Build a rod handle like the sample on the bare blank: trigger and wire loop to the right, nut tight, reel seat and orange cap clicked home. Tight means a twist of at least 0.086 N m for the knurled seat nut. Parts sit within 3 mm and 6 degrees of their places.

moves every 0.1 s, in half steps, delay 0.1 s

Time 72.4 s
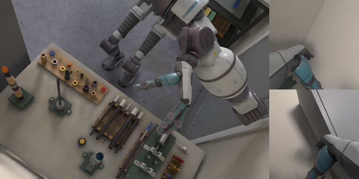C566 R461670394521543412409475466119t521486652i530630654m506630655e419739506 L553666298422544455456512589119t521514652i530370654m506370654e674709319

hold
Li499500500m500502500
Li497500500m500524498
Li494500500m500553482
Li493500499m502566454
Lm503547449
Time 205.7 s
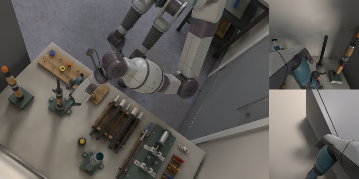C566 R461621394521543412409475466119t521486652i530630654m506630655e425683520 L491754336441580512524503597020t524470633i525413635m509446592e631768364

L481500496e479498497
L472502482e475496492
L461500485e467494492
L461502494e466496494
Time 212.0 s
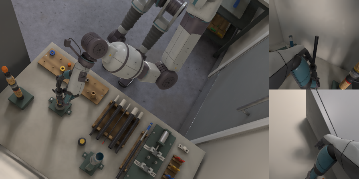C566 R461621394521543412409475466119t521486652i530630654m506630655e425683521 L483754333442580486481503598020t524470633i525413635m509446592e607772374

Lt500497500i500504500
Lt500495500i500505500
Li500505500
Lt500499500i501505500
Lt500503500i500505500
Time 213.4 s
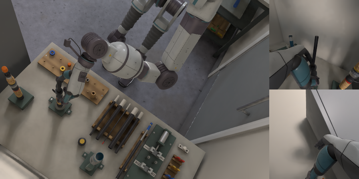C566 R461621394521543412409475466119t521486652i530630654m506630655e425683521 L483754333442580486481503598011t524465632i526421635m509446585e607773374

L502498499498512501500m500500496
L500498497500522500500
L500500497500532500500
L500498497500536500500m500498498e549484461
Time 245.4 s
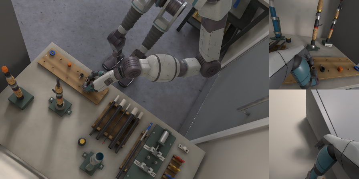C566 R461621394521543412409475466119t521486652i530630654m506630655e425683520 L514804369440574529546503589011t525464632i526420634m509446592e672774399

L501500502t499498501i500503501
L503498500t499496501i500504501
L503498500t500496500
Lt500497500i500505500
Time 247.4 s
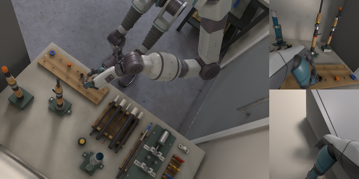C566 R461621394521543412409475466119t521486652i530630654m506630655e425683520 L511786366439574527543502590005t524461633i527427636m509445580e667773392

L475410471500494500500m500499499
L474412472500494500500e443502457
L473410471500494500500e439500452
L474410469500494500500e434498453
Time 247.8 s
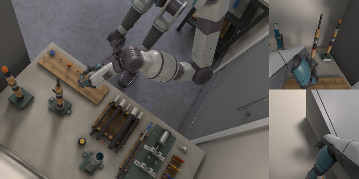C566 R461621394521543412409475466119t521486652i530630654m506630655e425683520 L505766359437574524539503592005t524461633i527427636m509444579e655774383

L475410471500492500500e430496454
L475410471500492500500
L475410471500494500500
L474410472500494500500
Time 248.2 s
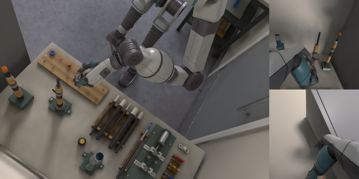C566 R461621394521543412409475466119t521486652i530630654m506630655e425683520 L500746352436574521534502594005t524461633i527427636m509444579e639773373

L474412469499494498500
L474412469499494498500e421470447
L475410471500492500500e421464447
L475410471500492500500e419462451
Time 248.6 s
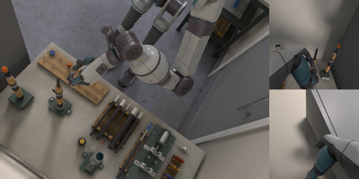C566 R461621394521543412409475466119t521486652i530630654m506630655e425683520 L494727345435574518529503596005t524461633i527427636m509444579e621767362

L474416469500494500500e422460454
L466436463500494500500e434462462
L463462456
L466494460
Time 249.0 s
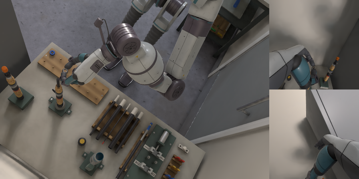C566 R461621394521543412409475466119t521486652i530630654m506630655e425683520 L487713337435574515525502597005t524461633i527427636m509444579e607759354

L474516469
L487516485
L498506494
hold
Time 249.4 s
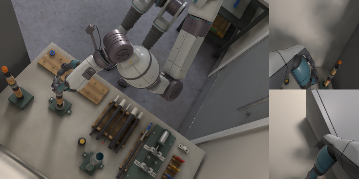C566 R461621394521543412409475466119t521486652i530630654m506630655e425683520 L483715333435574515525502597005t524461633i527427636m509444579e606759354

hold
hold
L498504501
L500510503
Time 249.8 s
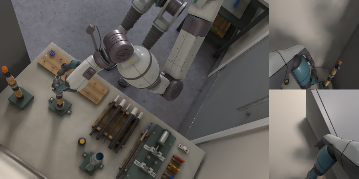C566 R461621394521543412409475466119t521486652i530630654m506630655e425683520 L483716333435574515525503597005t524461633i527427636m509444579e606759354

L500512503
L500510500
L500510500
L500512500
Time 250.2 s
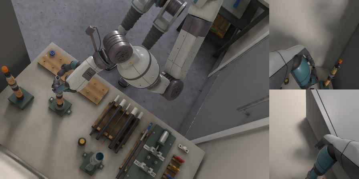C566 R461621394521543412409475466119t521486652i530630654m506630655e425683520 L483718333435574515525503597005t524461633i527427636m509444579e607760355

L500512500
L500510500
L500506500
hold
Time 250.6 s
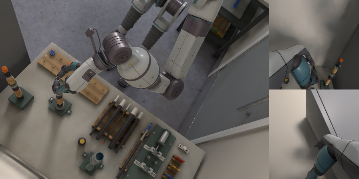C566 R461621394521543412409475466119t521486652i530630654m506630655e425683520 L483720333435574515525503597005t524461633i527427636m509444579e608761356

hold
L500516500
L500534500
L500552500e530518519
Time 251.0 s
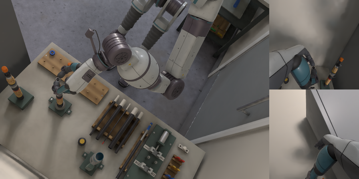C566 R461621394521543412409475466119t521486652i530630654m506630655e425683520 L483724333435574515525502597005t524461633i527427636m509444579e610763358

L500560500e534520521
L502554499e528520521
L502538499e519514516
L499516498e509504508
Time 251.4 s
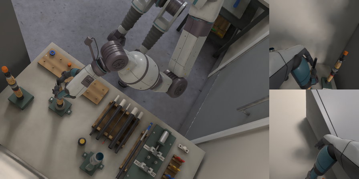C566 R461621394521543412409475466119t521486652i530630654m506630655e425683520 L483735333435574515525502597005t524461633i527427636m509444579e616766362

Le503500503
hold
hold
Lt500495498i501506497
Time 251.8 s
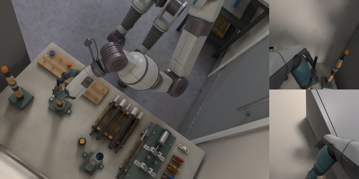C566 R461621394521543412409475466119t521486652i530630654m506630655e425683520 L483735333435574515525503597005t525461633i527427636m509444579e616766362

Lt500498499i500502499
Lt500501500i500499500
hold
Lt500502500i500498500
